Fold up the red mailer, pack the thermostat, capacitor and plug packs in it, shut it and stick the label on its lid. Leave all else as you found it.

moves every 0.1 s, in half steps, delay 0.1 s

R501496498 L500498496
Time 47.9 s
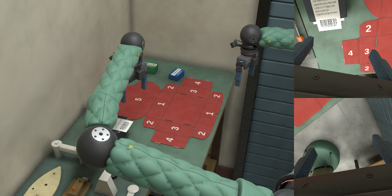C533 R607744657500600500564500577110e732708654 L486725598500600500564500577110e466686474

B499501506
L499496497 B495504520
B491506534
B490506538
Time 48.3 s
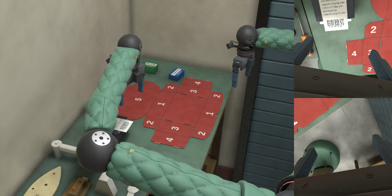C533 R598744653500600500560500580110e723708656 L480725587500600499560500580110e467686462

R500494493 L501496494 B493505529
hold
hold
hold
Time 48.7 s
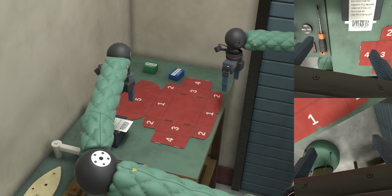C533 R590744648500600500556500583110e715709657 L476725577500600500556500583110e469686452

hold
hold
hold
hold
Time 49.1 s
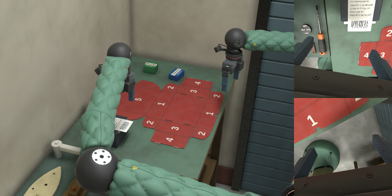C533 R590744648500600500556500583110e714708658 L475725576500600500556500583110e469686451

hold
hold
hold
hold
